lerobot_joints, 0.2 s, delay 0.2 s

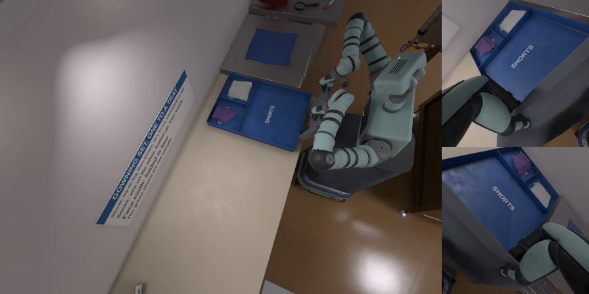R joints 121 66 -70 134 139 -109 132, 347 -93 212, -30 0 -96, 96 0 -30, 3, tips 13 23 104, 18 38 104, 4 38 105. L joints 116 63 -63 133 141 -116 136, 347 89 212, -30 0 -95, -95 0 30, 3, tips 13 -24 105, 18 -40 105, 3 -39 105. Torso joints 183. Base. Camera 524 765 1213, 22 -33 -92, -93 -36 -10
{"right_j1.pos": 121.4, "right_j2.pos": 65.5, "right_j3.pos": -69.5, "right_j4.pos": 133.9, "right_j5.pos": 139.1, "right_j6.pos": -109.4, "right_j7.pos": 131.8, "right_grip.pos": 3, "right_thumb_x.pos": 13.0, "right_thumb_y.pos": 22.8, "right_thumb_z.pos": 104.4, "right_index_x.pos": 17.8, "right_index_y.pos": 37.8, "right_index_z.pos": 104.0, "right_middle_x.pos": 3.6, "right_middle_y.pos": 38.5, "right_middle_z.pos": 105.2, "left_j1.pos": 115.8, "left_j2.pos": 63.0, "left_j3.pos": -63.0, "left_j4.pos": 133.3, "left_j5.pos": 141.1, "left_j6.pos": -115.9, "left_j7.pos": 136.2, "left_grip.pos": 3, "left_thumb_x.pos": 13.0, "left_thumb_y.pos": -24.2, "left_thumb_z.pos": 105.0, "left_index_x.pos": 18.0, "left_index_y.pos": -39.8, "left_index_z.pos": 104.7, "left_middle_x.pos": 3.4, "left_middle_y.pos": -39.2, "left_middle_z.pos": 105.4, "t1.pos": 183.4, "forward.pos": 0.0, "left.pos": 0.0, "turn_left.pos": 0.0}

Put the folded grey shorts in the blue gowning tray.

{"right_j1.pos": 117.1, "right_j2.pos": 64.5, "right_j3.pos": -70.8, "right_j4.pos": 133.1, "right_j5.pos": 132.8, "right_j6.pos": -108.3, "right_j7.pos": 130.2, "right_grip.pos": 0, "right_thumb_x.pos": 19.0, "right_thumb_y.pos": 67.0, "right_thumb_z.pos": 79.3, "right_index_x.pos": 13.1, "right_index_y.pos": 12.7, "right_index_z.pos": 86.3, "right_middle_x.pos": 4.9, "right_middle_y.pos": 23.8, "right_middle_z.pos": 95.6, "left_j1.pos": 111.4, "left_j2.pos": 62.0, "left_j3.pos": -64.1, "left_j4.pos": 132.3, "left_j5.pos": 134.9, "left_j6.pos": -115.1, "left_j7.pos": 134.1, "left_grip.pos": 0, "left_thumb_x.pos": 19.5, "left_thumb_y.pos": -69.5, "left_thumb_z.pos": 77.7, "left_index_x.pos": 12.8, "left_index_y.pos": -11.8, "left_index_z.pos": 85.7, "left_middle_x.pos": 5.1, "left_middle_y.pos": -23.7, "left_middle_z.pos": 95.2, "t1.pos": 183.5, "forward.pos": 0.0, "left.pos": -0.1, "turn_left.pos": 0.0}
